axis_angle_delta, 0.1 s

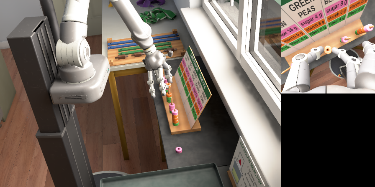R 414 222 137, 38 -14 -91, -33 -94 0, 24, tips 0 -25 176, 30 110 168, 0 22 178, -30 111 167. Camera 531 -1227 1083, -14 81 -56, 99 10 -11

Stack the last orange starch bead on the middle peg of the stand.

position: 0.0 0.0 -1.3; rotation: 0.81 0.09 0.58 0.1; gripper: 0.8; thumb: 0.0 0.3 0.0; index: 0.0 0.1 0.0; middle: 0.0 -0.5 -0.1; ring: 0.0 -0.2 0.1
